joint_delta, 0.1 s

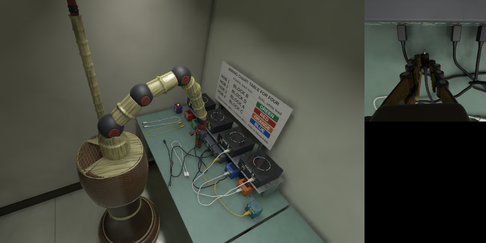R joints -11 50 12 94 2 20 -1, 627 124 53, 4 2 -100, 20 -98 -1, 15. Torso joints 377. Base. Camera 124 -779 1164, 27 71 -65, 95 -30 7

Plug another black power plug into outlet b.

R503527494465480507545485 B500500500
